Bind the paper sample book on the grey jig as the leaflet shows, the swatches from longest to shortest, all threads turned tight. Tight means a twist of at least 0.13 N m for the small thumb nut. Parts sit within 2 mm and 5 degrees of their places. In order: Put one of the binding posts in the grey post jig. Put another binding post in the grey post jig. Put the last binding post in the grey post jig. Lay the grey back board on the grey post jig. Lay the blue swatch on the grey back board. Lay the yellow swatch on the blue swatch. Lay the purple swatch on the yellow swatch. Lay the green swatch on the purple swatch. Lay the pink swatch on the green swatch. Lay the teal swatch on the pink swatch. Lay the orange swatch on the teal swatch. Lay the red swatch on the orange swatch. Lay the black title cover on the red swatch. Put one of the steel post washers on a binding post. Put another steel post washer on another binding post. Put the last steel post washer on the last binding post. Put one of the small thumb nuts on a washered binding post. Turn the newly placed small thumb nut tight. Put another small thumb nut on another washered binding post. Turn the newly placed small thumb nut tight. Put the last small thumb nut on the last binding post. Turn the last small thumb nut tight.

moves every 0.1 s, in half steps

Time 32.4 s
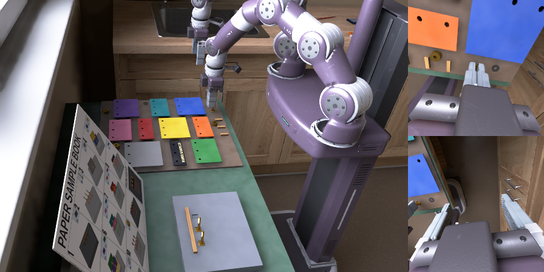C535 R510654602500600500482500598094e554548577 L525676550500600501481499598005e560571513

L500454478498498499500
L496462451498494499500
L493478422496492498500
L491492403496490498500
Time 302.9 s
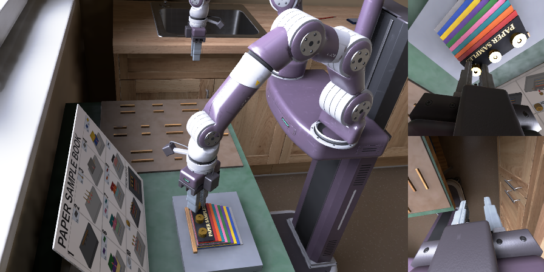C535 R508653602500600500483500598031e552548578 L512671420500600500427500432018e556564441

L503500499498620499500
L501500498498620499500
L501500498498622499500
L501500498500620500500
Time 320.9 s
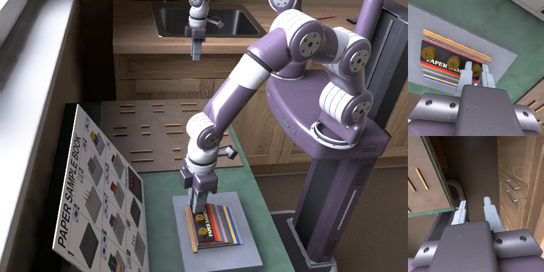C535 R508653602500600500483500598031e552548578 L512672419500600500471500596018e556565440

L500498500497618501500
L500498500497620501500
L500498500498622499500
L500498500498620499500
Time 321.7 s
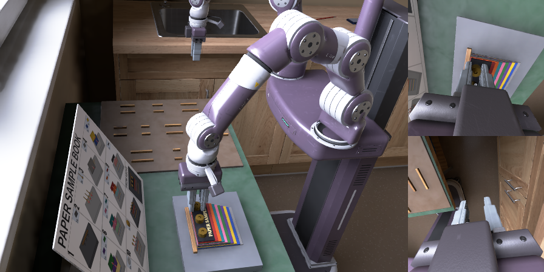C535 R508653602500600500483500598031e552548578 L512672419500600501600500509018e556565440

L499498497497624501500
L499498497499624502500
L498498499499614502500
L500498500499572502500
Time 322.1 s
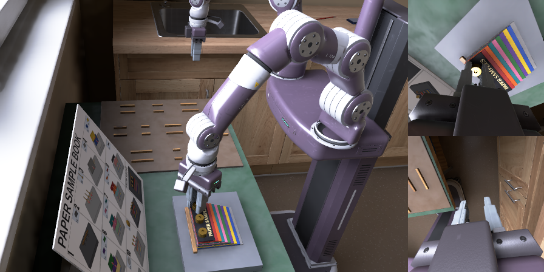C535 R508653602500600500483500598031e552548578 L512672419500600500571500429019e556565440

hold
L502498501500506500500
hold
L502498501500502500510
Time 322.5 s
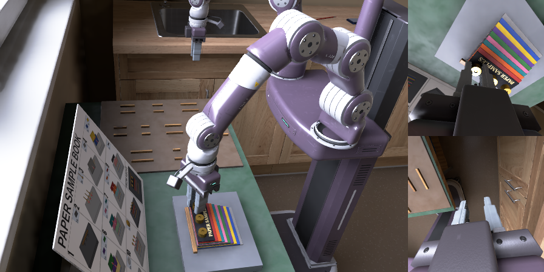C535 R508653602500600500483500598031e552548578 L512672419500600500562500421018e556564440

hold
hold
hold
L502496501
L502488501
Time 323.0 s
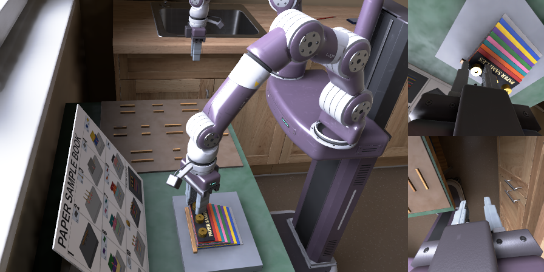C535 R508653602500600500483500598031e552547578 L512672419500600500561500421029e556564440

L504478500500494500500
L518464500500458500500
L535454502502420501500
L559454503502400501500
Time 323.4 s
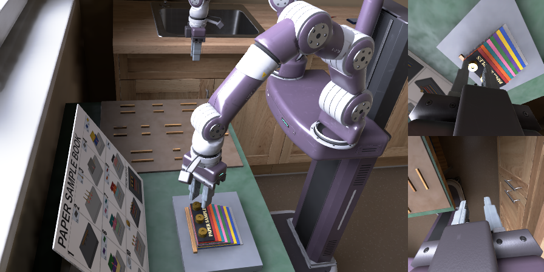C535 R508653602500600500483500598031e552547578 L515665420499600500582500442029e561559442

L576460505503396499500
L585466506501398498500
L582470506501400498500
L563478503501396498500
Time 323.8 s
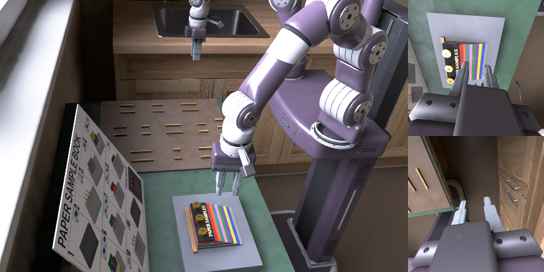C535 R508653602500600500483500598031e552548578 L531657421499600500599501515029e574550446

L539488502502396496500
L520494501504398497500
L507498499503400499500
L504500500501398498500
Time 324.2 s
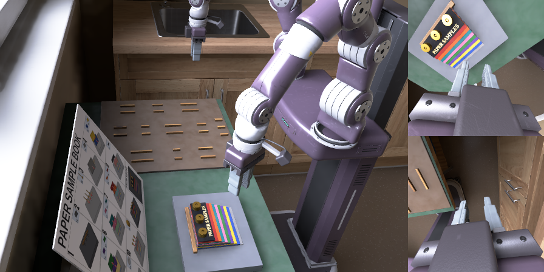C535 R508653602500600500483500598031e552548578 L536656421500600501561500579029e578548447

L504500500501398498500
L502498501500398500500
L502498501500406500500
L502498501500440500500
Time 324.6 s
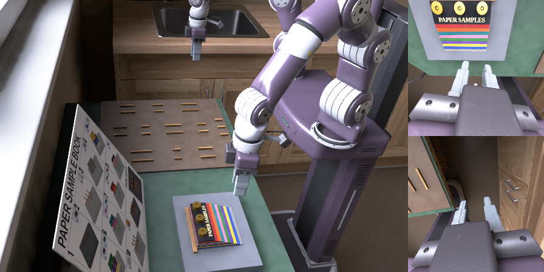C535 R508653602500600500483500598031e552548578 L537656421500600500492500600029e577548447

hold
hold
hold
hold
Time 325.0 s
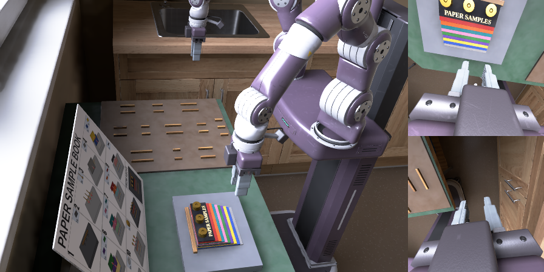C535 R508653602500600500483500598031e552548578 L537656421500600500482500598029e577548447

hold
hold
hold
hold
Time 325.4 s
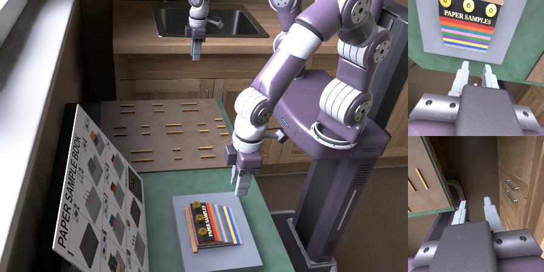C535 R508653602500600500483500598031e552548578 L537656421500600500483500598029e577548447

hold
hold
hold
hold
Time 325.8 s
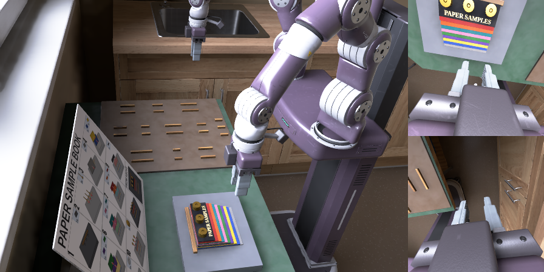C535 R508653602500600500483500598031e552548578 L537656421500600500483500598029e577548447

done
